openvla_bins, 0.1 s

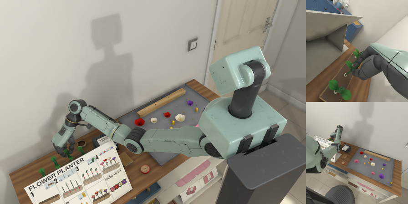R -443 265 1279, -2 77 64, -69 46 -57, 1, tips 20 41 148, 21 69 150, 8 53 83, -13 49 74. Base. Camera 1215, -1 -74 -67

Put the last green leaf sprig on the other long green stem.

128 128 128 128 128 128 0 128 128 128 128 128 128 128 128 128 128 128 128 128 128 128
